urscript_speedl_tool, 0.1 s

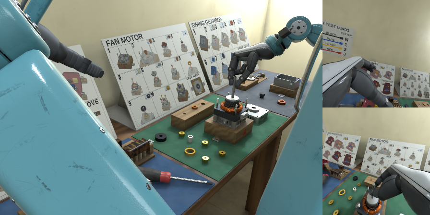R 225 317 839, -38 82 -43, -75 0 66, 0, tips 15 39 124, 16 56 125, 6 45 63. L -130 112 371, 33 50 80, 89 13 -44, 96, tips 15 12 123, 21 -106 124, 4 -106 125. Base. Camera 484, 1 43 90, 100 -2 0

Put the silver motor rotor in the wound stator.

speedl(in_tool([-0.036, 0.002, 0.046, 0.00, 0.00, 0.00]), a=5) # right
rq_move(255) # right
set_thumb([0.000, 0.000, 0.000]) # right
set_index([0.000, 0.000, 0.000]) # right
set_middle([0.000, 0.000, 0.000]) # right
speedl(in_tool([0.000, 0.000, 0.000, 0.00, 0.00, 0.00]), a=5) # left
rq_move(0) # left
set_thumb([0.000, 0.000, 0.000]) # left
set_index([0.000, 0.000, 0.000]) # left
set_middle([0.000, 0.000, 0.000]) # left
set_base([0.000, 0.000, 0.00])
